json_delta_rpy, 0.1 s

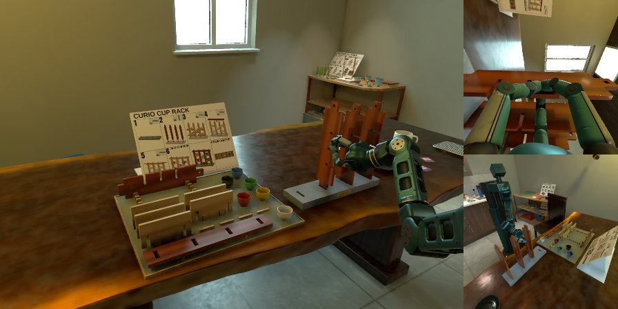R 569 -455 211, 93 -37 -2, -17 -45 88, 3, tips 0 -6 147, 6 3 148, -15 9 152. Base. Camera 165 546 605, 61 -69 -39, -75 -67 2

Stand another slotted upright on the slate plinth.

{"arm": {"position": {"x": -0.2, "y": 0.2, "z": -1.9}, "grip": 0.16}}
